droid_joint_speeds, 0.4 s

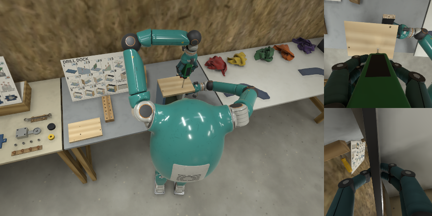R joints 61 51 -81 85 3 56 -16, 398 -10 136, -21 98 1, -93 -21 30, 9, tips 0 -15 145, 12 11 145, -12 11 145. L joints 132 46 -76 105 -51 92 15, 297 0 404, 2 0 -100, 27 -96 0, 35, tips 0 26 144, 12 -26 146, -12 -25 146. Torso joints 485. Base. Camera -552 215 1235, 58 -7 -81, -3 -100 7

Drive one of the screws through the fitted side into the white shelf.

[0.00, 0.00, 0.00, 0.00, 0.00, 0.00, 0.00, 1.00, 0.000, 0.000, 0.000, 0.000, 0.000, 0.000, 0.000, 0.000, 0.000, -0.01, 0.00, 0.00, 0.02, -0.01, -0.01, 0.01, 0.84, 0.000, 0.000, 0.000, 0.000, 0.000, 0.000, 0.000, 0.000, 0.000, 0.000, 0.000, 0.000, 0.000]
